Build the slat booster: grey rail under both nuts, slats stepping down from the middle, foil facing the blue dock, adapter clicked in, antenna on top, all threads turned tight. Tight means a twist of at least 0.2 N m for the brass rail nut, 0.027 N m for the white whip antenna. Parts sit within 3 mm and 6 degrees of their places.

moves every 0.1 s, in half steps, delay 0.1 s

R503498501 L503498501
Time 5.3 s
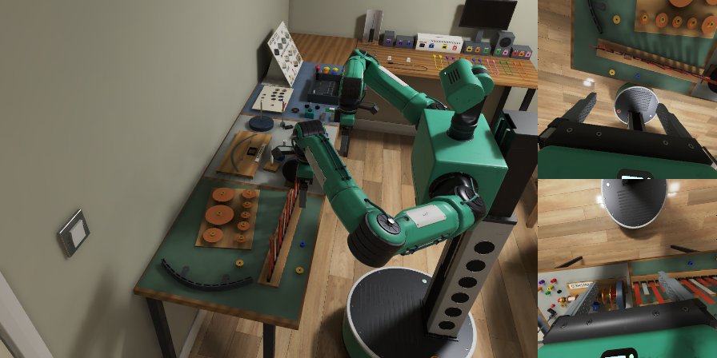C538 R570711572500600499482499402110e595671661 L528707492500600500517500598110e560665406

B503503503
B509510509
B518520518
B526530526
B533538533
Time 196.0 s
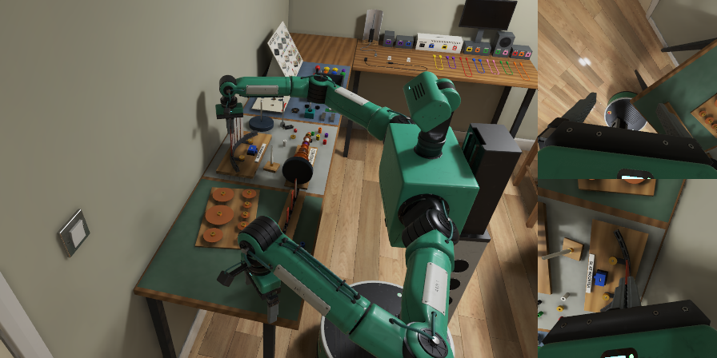C538 R459738632499600500401499483003e553688637 L496712398500600500454500589110e570681347

R501502497
R501504494
R502504496
R503504501
R502504503
R502506503
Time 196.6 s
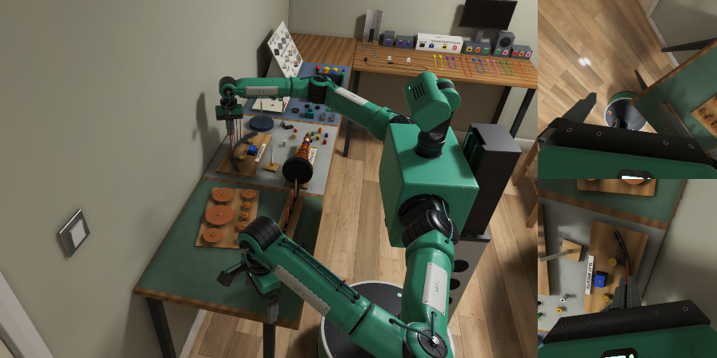C538 R459740631499600500401499483003e553689637 L496712398500600500454500589110e570681347

R503506501
R503508501
hold
hold
R503498501
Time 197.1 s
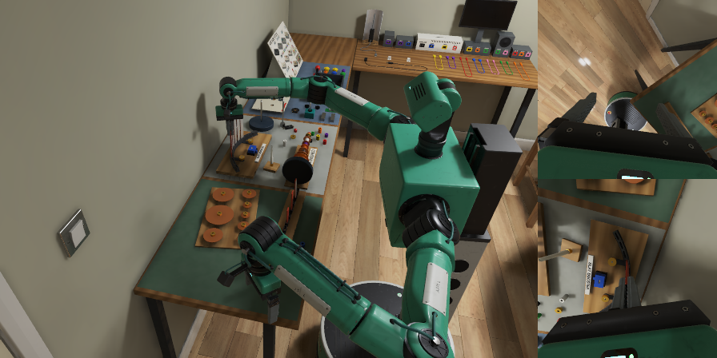C538 R459740631499600499401499483003e553689637 L496712398500600500454500589110e570681347

R503488501
R503486501
hold
hold
hold
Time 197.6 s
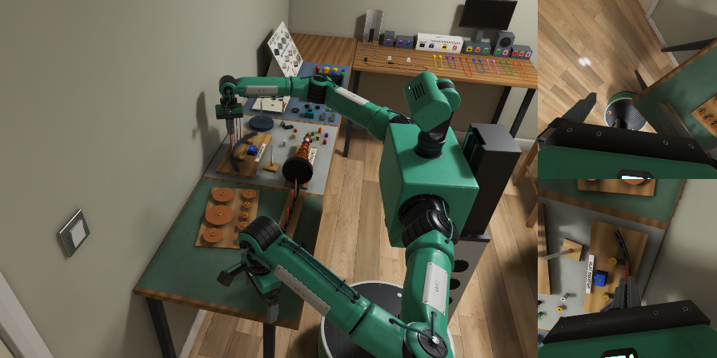C538 R459738631499600499401499483003e553688637 L496712398500600500454500589110e570681347

hold
hold
R503498501
R504496502
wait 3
R503500498
R503504498
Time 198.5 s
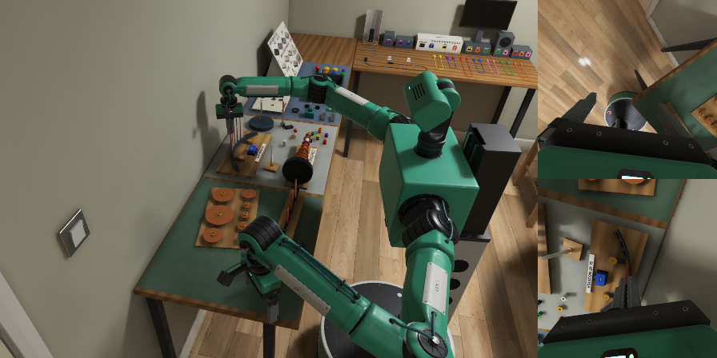C538 R459738631499600500401499483003e553688637 L496712398500600500454500589110e570681347

R503506501
R502506503
R502504503
R504504502
R503504501
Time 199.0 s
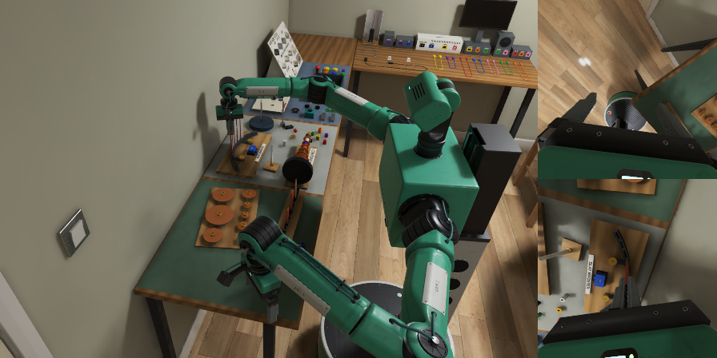C538 R459740632499600499401499483003e553689637 L496712398500600500454500589110e570681347

R503506501
hold
hold
hold
R503506501
R502512499
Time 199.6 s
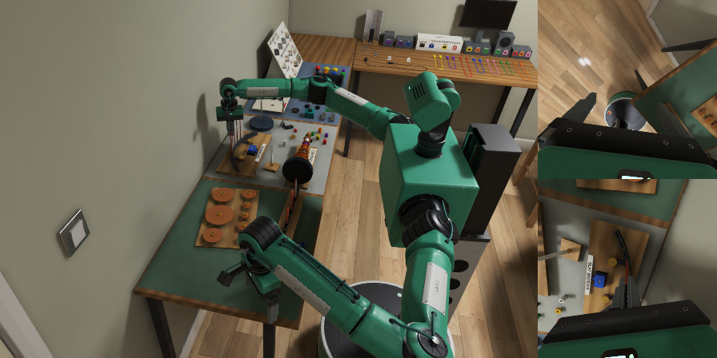C538 R459741632499600499401499483003e553690637 L496712398500600500454500589110e570681347

R502516499
R502516499500498500500
R503508501500494500500
R503502501500490500500
hold
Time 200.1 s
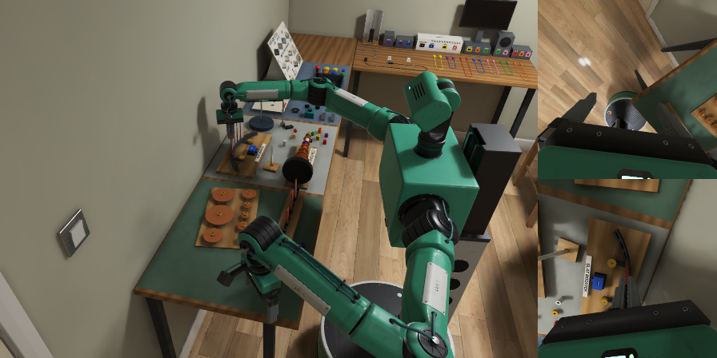C538 R459744631499600500402499480003e553691637 L496712398500600500454500589110e570681347

hold
R503502501500498500510
R503502501500498500506
hold
hold
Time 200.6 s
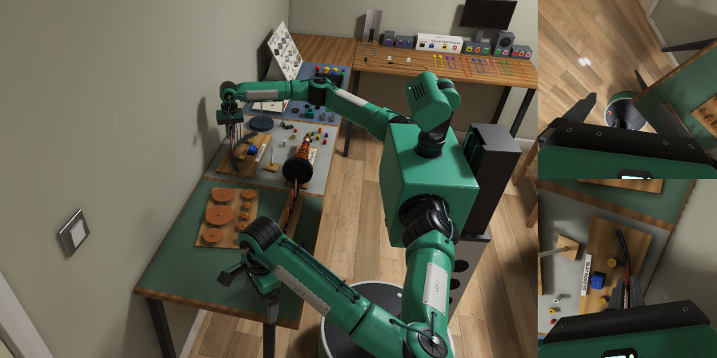C538 R459745632499600500402499478007e553691637 L495712398500600500454500589110e570681347

R503494501
R503486501
R503474501
R502462499
R504456495e494474492
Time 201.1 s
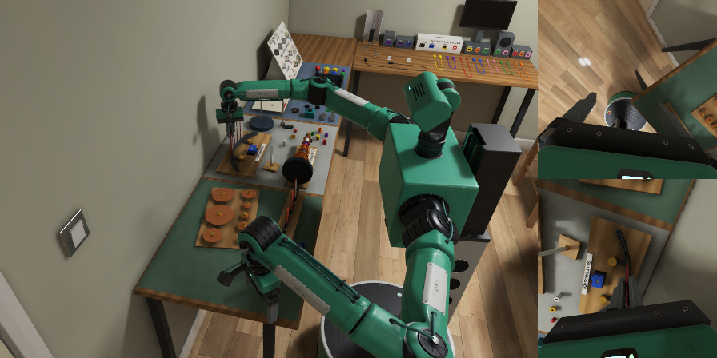C538 R459741632499600499403499478007e553689637 L496712398500600500454500589110e570681347

R508464480500502500500e497478495
R516474458500504500525
R528490423500508500500
R537502394500510500500
R543506377500512500500
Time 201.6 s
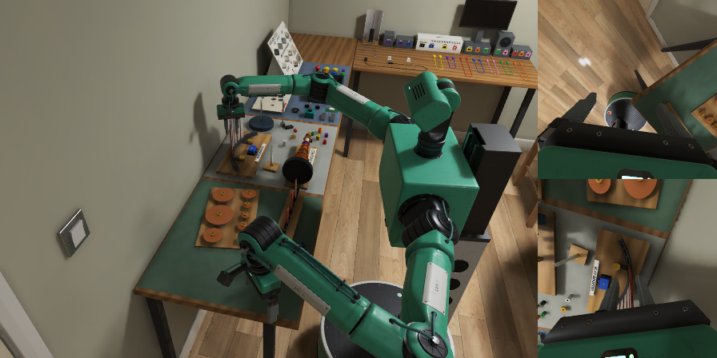C538 R463735619499600500402499482032e555686639 L496712398500600500454500589110e570681347

R544506372497512499500
R544508372497512499500
R543508373500512500500e481498482
R543508373500512500500e472492473
R544506372497512499500e465494466
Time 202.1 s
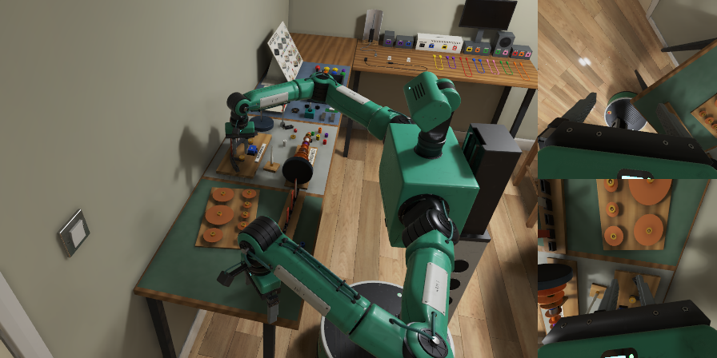C538 R475738581499600500400499494032e552685635 L496712398500600500454500589110e570681347

R544506372497512499500e462498461
R543506373500512500500e456498452
R543508373500512500500e455496446
R544506375497512499500
R542506376497512499500
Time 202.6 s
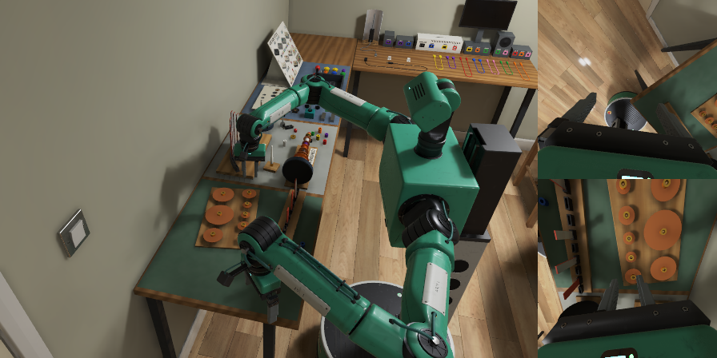C538 R486740546499600499400499506032e541684623 L495712398500600500454500589110e570681347

R542506376500512500500
R544508375500512500500
R544506375498512501500
R542506376498512501500e457494403
R542506376500512500500
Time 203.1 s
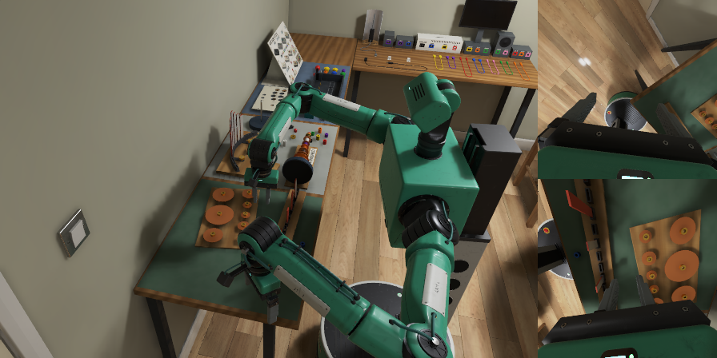C538 R496742515499600499401499516032e528683600 L495712398500600500454500589110e570681347

R542506379500512500500
R540506387498510501500
R531504412498508501500
R523502441498506501500
R513500472
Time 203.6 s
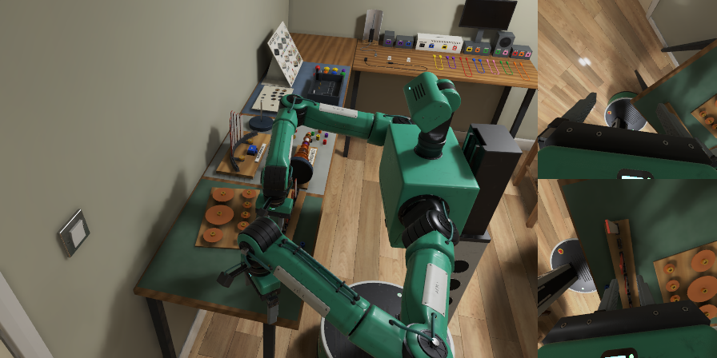C538 R505744485499600500403499525032e522682577 L496712398500600500454500589110e569681347

hold
hold
hold
hold
hold
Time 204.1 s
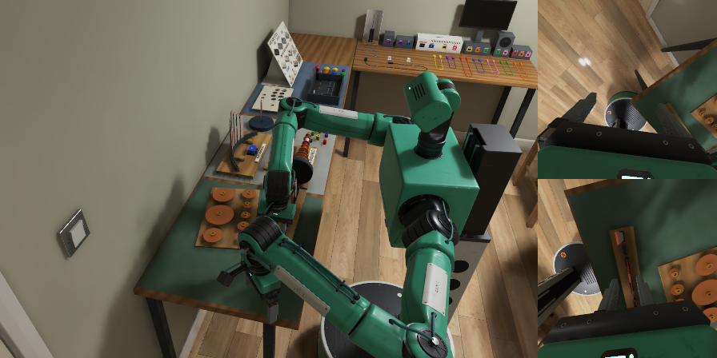C538 R506744483499600499403499526032e522682576 L496712398500600500454500589110e569681347

R501498502
hold
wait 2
R501516502
R503534501
R503540501
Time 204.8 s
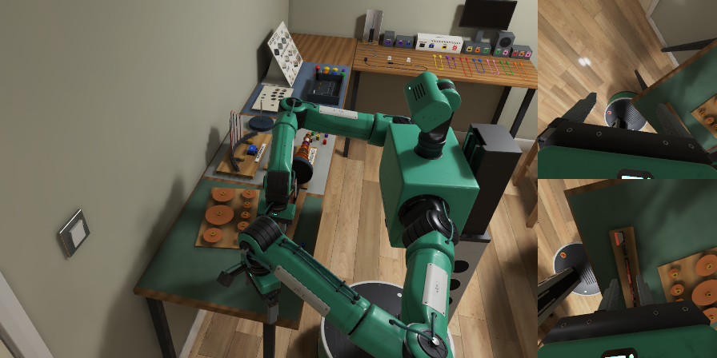C538 R506746483499600499403499526032e521685575 L496712398500600500454500589110e570681347

R503536501499500498468
R502520503
R502506503
hold
R503496501
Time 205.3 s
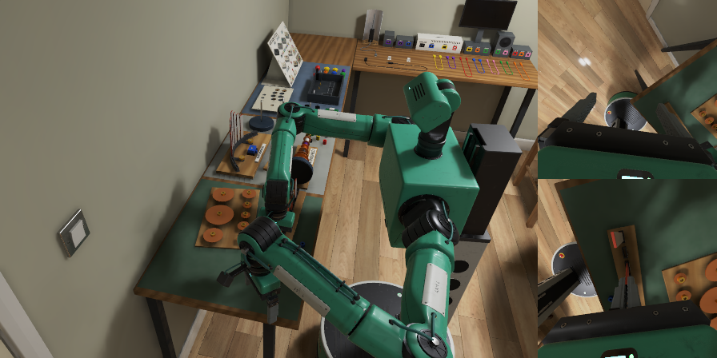C538 R506753483500600499403500526003e521688576 L496712398500600500454500589110e570681347

R503478501
R499460503
R482452509500498500500
R462456523500494500500
R452468558500492500500
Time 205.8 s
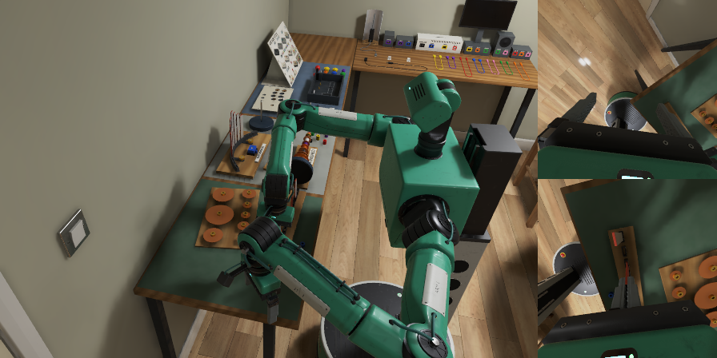C538 R503745484500600499403500524003e522683577 L496712398500600500454500589110e570681347

R453480599500488500500
R458486621500486500500
R464488627500486500500e529498598
R469490626501488502500e534498595
R469492626501488502500e537502588
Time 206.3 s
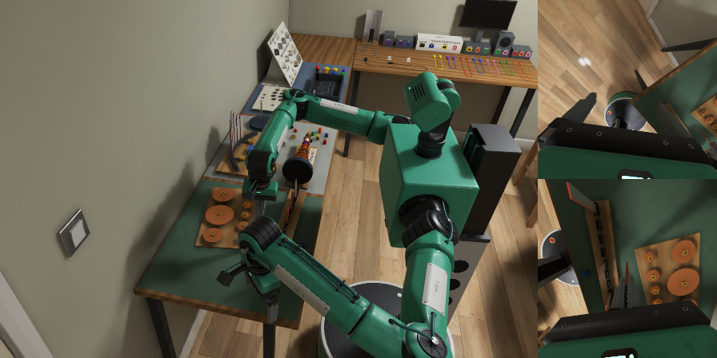C538 R490740516499600499401499512003e529683602 L496712398500600500454500589110e570681347

R467494628502486499500e539504580
R466496629502486499500
R467496628500486500500
R468498625500486500500
R466498626500488500500
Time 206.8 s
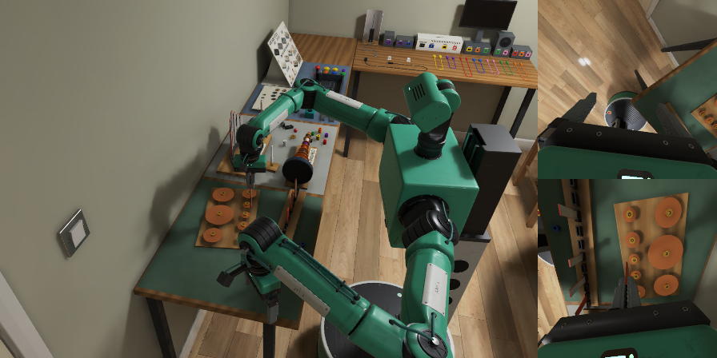C538 R482739547500600499400500500003e541685623 L495712398500600500453500589110e570681347

R467498628500488500500
R466498629501486502500e535502542
R466498629501486502500
R466498626500486500500
R466498626500486500500
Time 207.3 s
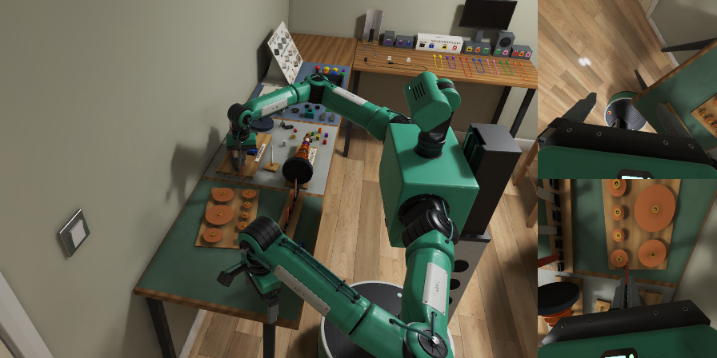C538 R471739585500600499401500486003e551686635 L496712398500600500454500589110e570681347

R466498626501486502500
R466498626501488502500
R469500624500488500500
R470502614502488499500
R479514584503490501500
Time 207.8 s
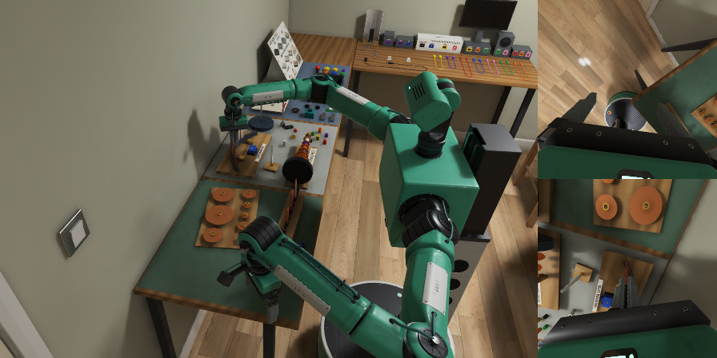C538 R462740618500600498403500475003e554689638 L496712398500600500454500589110e570681347

R486522548
R494516521501498502500
R501504504
hold
hold
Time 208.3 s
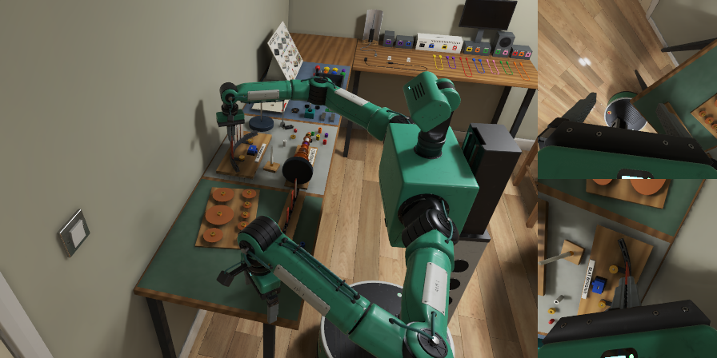C538 R460743625500600499404499472003e554690638 L496712398500600500454500589110e570681347

hold
hold
hold
R503498498
hold
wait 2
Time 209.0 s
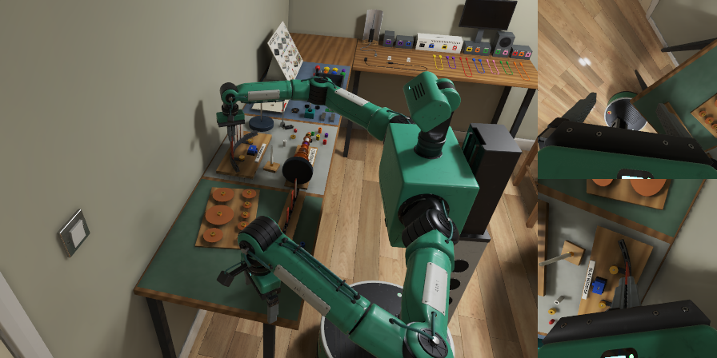C538 R460743625500600499404499472003e554690638 L496712398500600500454500589110e570681347

R502500499
R502504496
R502506496
R503504501
R502504503
R502506503
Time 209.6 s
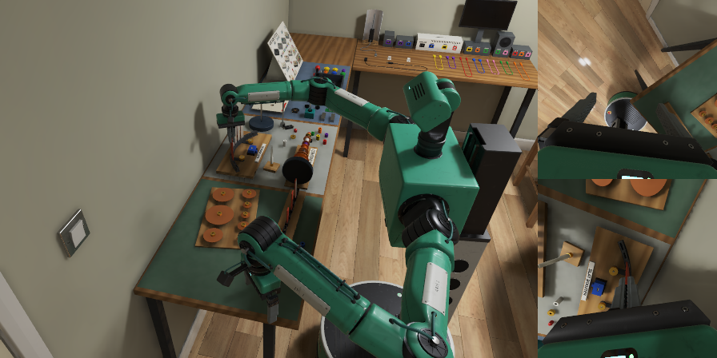C538 R460745624500600499404499472003e554691638 L496712398500600500454500589110e570681347

R501506502
R503504501
R503502501
hold
hold
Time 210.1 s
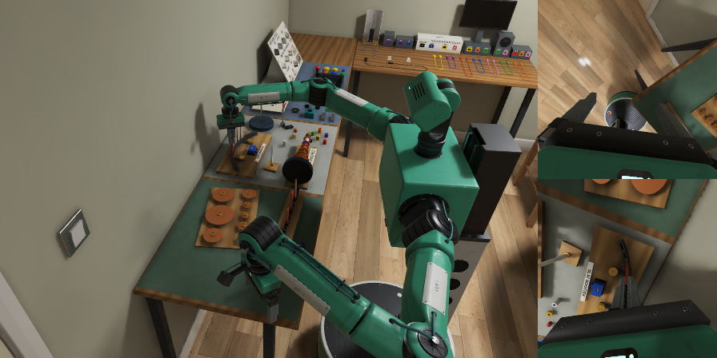C538 R460746625500600499404499472003e554691638 L496712398500600500454500589110e570681347

hold
R502506499
R502514499
R503516501e498502497
R503514501
R502508499500494500500
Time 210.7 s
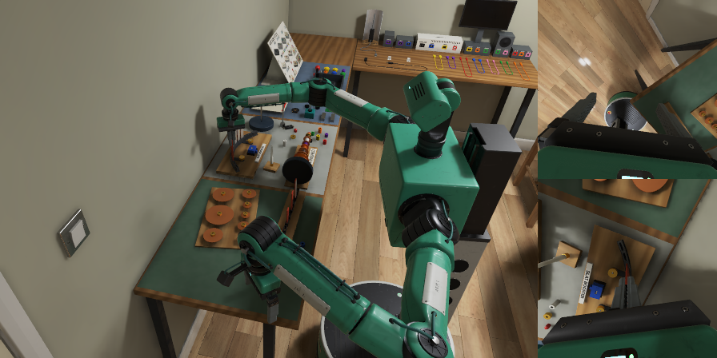C538 R460749625499600499404499472003e554692638 L495712398500600500454500589110e570681347

R502504499500490500500
hold
hold
hold
R503504501498498501510
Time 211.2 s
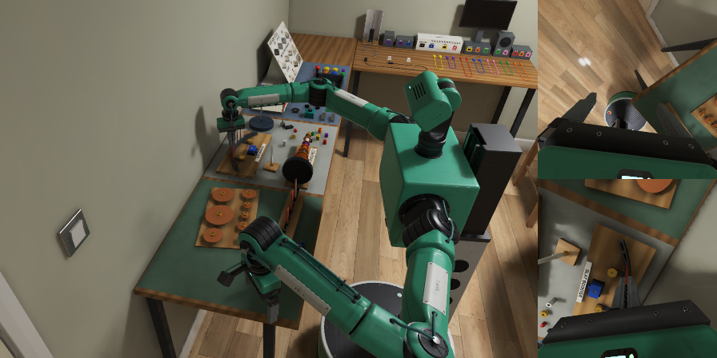C538 R460749625500600499405499468004e553692638 L496712398500600500454500589110e570681347

R503504501498498501506
R503498501
R503484501
R503472501
R502462499
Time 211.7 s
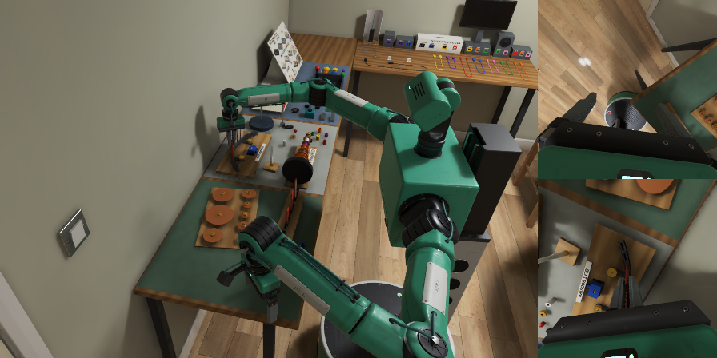C538 R460747625499600499405499467007e554691638 L496712398500600500454500589110e570681347

R502458496
R507462481500502500500
R512472461500504500525
R522486425500508500500
R531498395500512500500
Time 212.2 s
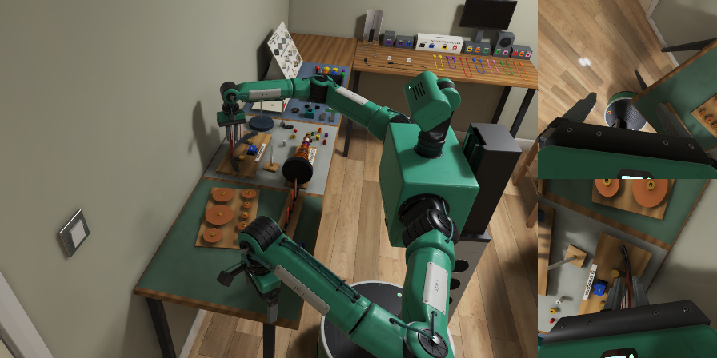C538 R463740615499600499404499471032e554688638 L496712398500600500454500589110e570681347

R534502379500514500500
R535502376500514500500e481492482
R536502373500512500500
R536502373500512500500
R535502376499514498500
